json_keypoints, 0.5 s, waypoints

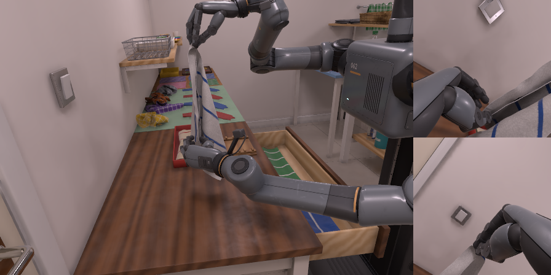R 629 26 1271, 56 2 -83, 83 2 56, 0, tips 14 41 124, 23 45 123, 6 51 126, -13 47 121. L 650 57 994, 3 -100 -4, -100 -3 0, 13, tips 17 -32 124, 25 -62 125, 6 -62 125, -14 -60 122. Base. Camera 632 783 1325, -1 -91 -41, -100 5 -8
{"right": {"points": [561.1, 23.3, 1370.0, 620.5, 25.5, 1265.3, 637.0, 26.0, 1276.6], "thumb": [14.2, 40.7, 123.8], "index": [23.3, 45.4, 123.2], "middle": [5.6, 50.9, 126.0], "ring": [-12.6, 47.3, 120.9]}, "left": {"points": [646.8, 176.8, 998.4, 633.5, 56.5, 994.1, 666.7, 57.4, 994.1], "thumb": [16.9, -31.9, 123.6], "index": [24.8, -61.7, 124.7], "middle": [5.6, -61.5, 124.7], "ring": [-13.7, -59.6, 121.5]}, "base": [0.0, 0.0, 0.000]}

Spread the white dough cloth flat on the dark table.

{"right": {"points": [561.1, 23.3, 1370.1, 620.5, 25.5, 1265.4, 637.0, 25.9, 1276.7], "thumb": [20.7, 71.2, 109.1], "index": [22.3, 32.2, 116.9], "middle": [5.6, 38.5, 119.8], "ring": [-13.0, 47.2, 120.9]}, "left": {"points": [644.0, 174.8, 998.4, 637.2, 54.7, 994.0, 657.2, 55.2, 994.0], "thumb": [17.0, -40.5, 123.6], "index": [23.4, -52.2, 124.8], "middle": [5.6, -51.9, 124.8], "ring": [-13.2, -49.0, 120.9]}}
